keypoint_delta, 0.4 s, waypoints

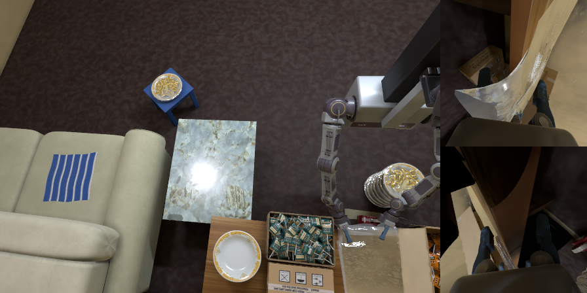R 471 1591 66, 28 49 -82, -16 87 46, 72. L 643 1572 78, -41 50 -76, -24 -86 -44, 72. Base. Camera 1987, -11 93 35, 99 12 0

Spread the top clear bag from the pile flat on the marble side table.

R499504500501506503502497501 L507498507498496498500504502 B500500500
